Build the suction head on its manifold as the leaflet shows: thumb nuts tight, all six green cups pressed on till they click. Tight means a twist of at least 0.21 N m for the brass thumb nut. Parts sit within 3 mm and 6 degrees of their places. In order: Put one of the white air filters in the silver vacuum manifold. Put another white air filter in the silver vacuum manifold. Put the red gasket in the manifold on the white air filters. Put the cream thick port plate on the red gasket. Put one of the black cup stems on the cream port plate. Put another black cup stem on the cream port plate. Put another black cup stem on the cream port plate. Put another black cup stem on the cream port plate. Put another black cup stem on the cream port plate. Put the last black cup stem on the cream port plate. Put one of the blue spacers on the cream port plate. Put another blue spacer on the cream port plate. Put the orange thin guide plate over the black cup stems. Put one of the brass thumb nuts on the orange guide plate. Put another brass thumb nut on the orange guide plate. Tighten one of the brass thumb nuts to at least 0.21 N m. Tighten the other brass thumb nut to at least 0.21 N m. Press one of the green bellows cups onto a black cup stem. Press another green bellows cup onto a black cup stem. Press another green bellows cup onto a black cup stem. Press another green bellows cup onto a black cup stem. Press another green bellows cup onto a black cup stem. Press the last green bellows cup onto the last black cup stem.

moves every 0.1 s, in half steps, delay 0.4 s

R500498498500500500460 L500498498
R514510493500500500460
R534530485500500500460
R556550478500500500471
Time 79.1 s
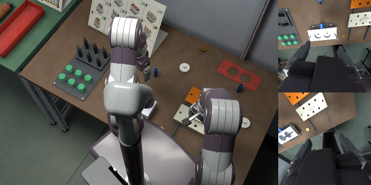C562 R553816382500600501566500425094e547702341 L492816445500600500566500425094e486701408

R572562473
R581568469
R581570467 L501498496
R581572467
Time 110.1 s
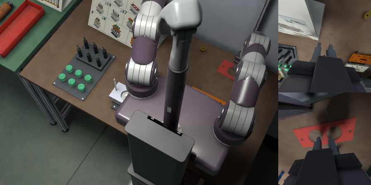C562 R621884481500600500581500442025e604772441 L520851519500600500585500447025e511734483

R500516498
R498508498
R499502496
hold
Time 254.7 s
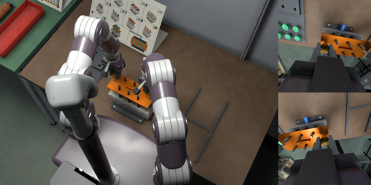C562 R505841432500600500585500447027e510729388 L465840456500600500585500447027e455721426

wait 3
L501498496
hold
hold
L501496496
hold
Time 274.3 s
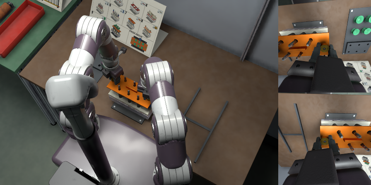C562 R503849429500600501415499553027e509734390 L463848454500600501448499585029e456725430

R500498498500610502500 L500498498502610500500
R501498496500610502500 L500498498502610502500
R501498496500610500500 L500498498502610500500
R501498496500610500500 L500498498500610500500
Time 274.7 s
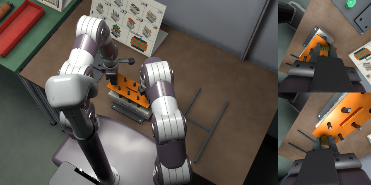C562 R503849429500600501471499596027e509734390 L463848454501600501517499599029e456726430

R499498496500610502500 L500498498502610500500
R499498496500610502500 L500498498502610500500
R499498496500610502500 L500498498502610500500
R499498496500610502500 L500498498502610500500
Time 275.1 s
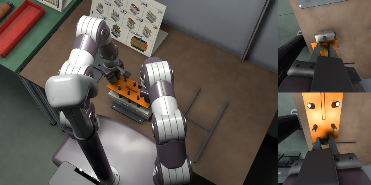C562 R503849430500600501550499587027e509734390 L463848454501600501583499556029e456726430

R499498496500610502500 L500498498502610500500
R499498496500610502500 L500498498502610500500
R499498496500610502500 L500498498502610502500
R499498496500610502500 L500498498502610502500
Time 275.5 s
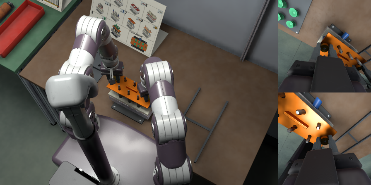C562 R503849430500600501597500523027e509734390 L463848454501600501597499478029e455726430

R499498496500610502500 L502498498502610500500
R497498495502610500500 L502498498502610500500
R497498495502610500500 L502498498502610500500
R497498495502610502500 L502498498502610500500
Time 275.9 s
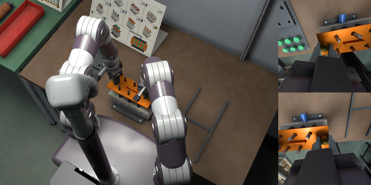C562 R503849430500600501578500437027e509734390 L463848454500600500541500409029e456726430

R497498497502610502500 L500498498502610498500
R497498497500610502500 L500498498502610498500
R497498497500610502500 L501498496502610500500
R498498498502610500500 L501498496502610500500
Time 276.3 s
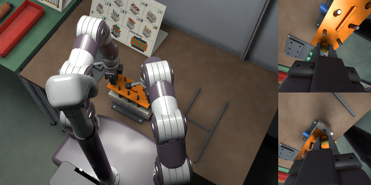C562 R503849429500600501508501400027e509734390 L463848454500600500462500407029e456726430

R498498498502602500500 L501498496500604500500
R498498498502564500500 L501498496500566500500
R498498498502524500500
hold
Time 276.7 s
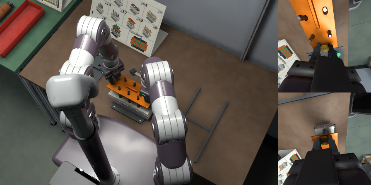C562 R503849429500600501433500426027e509734390 L463848454500600501407500464029e456726430

hold
R498498498500454500515 L501498496500454498514
R498498498500408500513 L501498496500410498511
R498498498502390500500 L500498498500392500500
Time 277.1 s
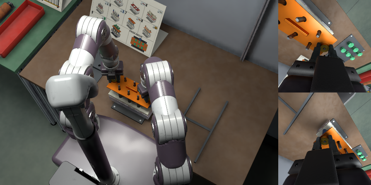C562 R503849429500600501409500458027e509734390 L463848454500600501400500502029e456726430

R500498498502390500500 L500498498500390500500
R500498498500390500500 L503498497500390500500
R500498498500390500500 L501498496500390500500
R501498496500390500500 L500498498500390500500
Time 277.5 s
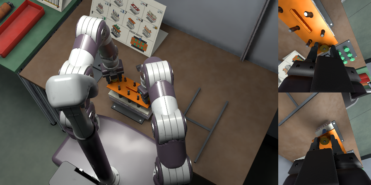C562 R503849429500600501435501424040e509734390 L463848454501600501408501461040e456726430

R501498496500390500500 L500498498500390500500
R501498496500390500500 L501498496500390498500
R500498498500390500500 L501498496500390498500
R500498498500390500500 L501498496498390500500
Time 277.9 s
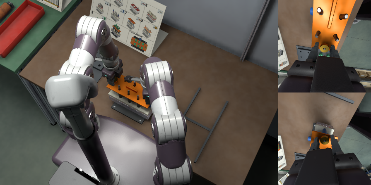C562 R503849429500600501511501401040e509734390 L463848454500600501465501406040e456726430

R500498498500390500500 L500498498498392500500
R501498496500390500500 L500498498500392500500
R501498496500390500500 L500498498500390500500
R501498496500390500500 L501498496500390500500
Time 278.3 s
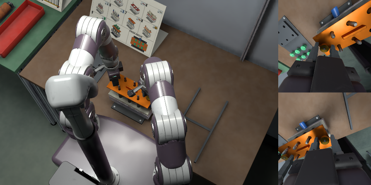C562 R503849429500600501573501432040e509734390 L463848454501600502535501406040e456726430

R500498498500390500500 L501498496500390498500
R500498498502390500500 L501498496500390498500
R501498496502390500500 L500498498500390500500
R503498497500390498500 L500498498500390500500
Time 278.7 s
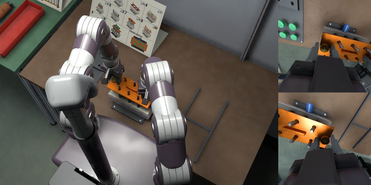C562 R503849429499600501599501517040e509734390 L463848454500600501596500471040e456726430

R502498498500390498500 L501498496500390500500
R500498498500390500500 L501498496500390500500
R499498496502390500500 L500498498500390498500
R501498496502390500500 L500498498500392498500
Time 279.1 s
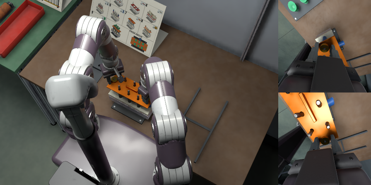C562 R503849429499600501563500577040e509734390 L463848454500600501592499540040e456726430

R501498496500390500500 L501496496500392500500
R500498498500390500500 L501496496500390500500
R500500498502390500500e500502502 L500498498500390500500e499504494
R500500498502390500500 L500500498500390500500
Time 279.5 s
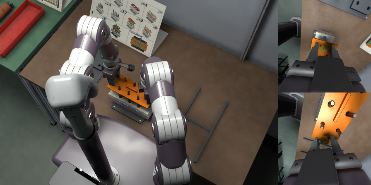C562 R503849429499600501487499599040e509734390 L463848454500600501534499594040e456726430

R501498496500398500500 L501498496500398500500
R501496496500436500500 L501496496500436500500
R500498498502476500500 L500498498500476500500
hold
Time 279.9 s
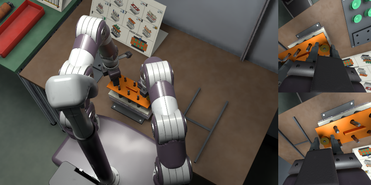C562 R503849429499600501419499559040e509734390 L463848454500600501455499589040e456726430

hold
R501498496500546500460 L501498496502546500460
R501498496500590500500 L501498496502590500500
R501500496500608500500 L500498498500608500500
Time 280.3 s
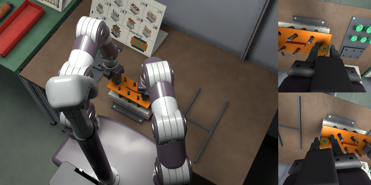C562 R503849429499600501401499513040e509734390 L463848454500600501418500557040e455726429

R498500498500610500500 L500498498500610500500
R498500498500610500500 L500498498500610500500
R498500498500610502500 L500498498500610500500
R498500498500610502500 L500498498502610500500
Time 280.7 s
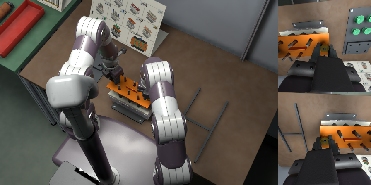C562 R503849429500600501415499552027e509733390 L463848454500600501448499586029e455726429

R499500496500610502500 L500498498502610500500
R499500496500610502500 L500498498502610500500
R499500496500610502500 L500498498502610500500
R498500498500610502500 L500498498502610500500
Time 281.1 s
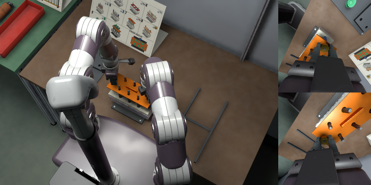C562 R503849429500600501479499598027e509734390 L463848454501600501527499596029e455726429

R498500498500610502500 L500498498502610500500
R498500498500610502500 L500498498502610500500
R498500498500610502500 L500498498500610500500
R498500498500610502500 L500498498500608500500
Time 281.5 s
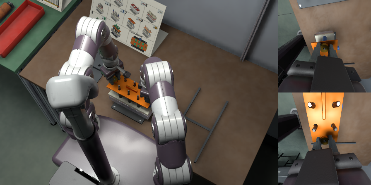C562 R503849429500600501548499588027e509734390 L463848454500600501583499556029e455726429

R498500498502610502500 L500498498502608500500
R498500498502608502500 L500498498502610500500
R498500498502610502500 L500498498502610500500
R498500498502610502500 L500498498502610500500
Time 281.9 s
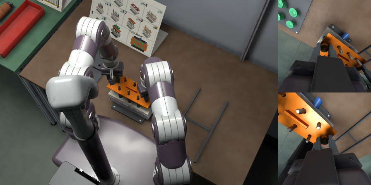C562 R503849429500600501597500525027e509734390 L463848454501600501597500478029e455726429

R498500498502610502500 L500498498502610500500
R498500498502610502500 L500498498502610500500
R498500498502608500500 L500498498502610500500
R498500498502610500500 L500498498502610500500
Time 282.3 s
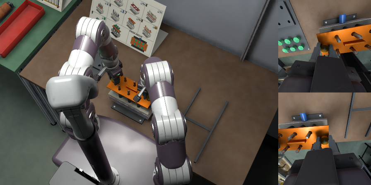C562 R503849429500600501579500439027e509734390 L463848454501600501542500409029e455726429

R498500498502610500500 L500498498502608500500
R498500498502610500500 L500498498502610500500
R498500498502610500500 L500498498502610500500
R498500498502610500500 L500498498502608498500
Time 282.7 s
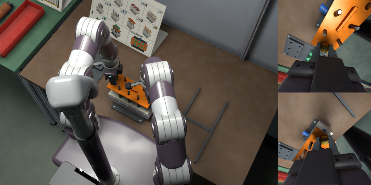C562 R503849429500600501510501401027e509734390 L463848454501600500463500407029e455726429

R498500498502602500500 L500498498502602498500
R498500498502564500500 L500498498502564498500
R498500498502524500500 L500498498502524498500
hold
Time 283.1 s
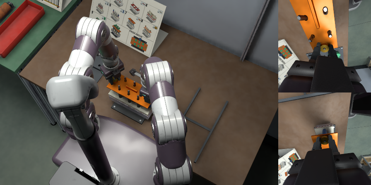C562 R503849429500600500443500418027e509734390 L463848454500600500411500454029e455727429

L500498498500500500500
hold
hold
R500498498500500500500
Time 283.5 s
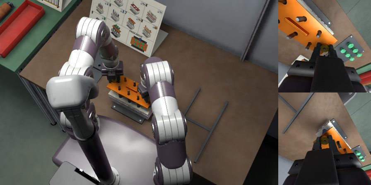C562 R503849429500600501411500455027e509734390 L463848454500600501400500501029e455726429

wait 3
R498498498500454500515 L500498498500454500514
R498500498502408500513 L500498498500410500511
R498500498502390500500 L501498496500392498500
R501498496500390500500 L501498496500390498500
R501498496500392500500 L501498496500390500500
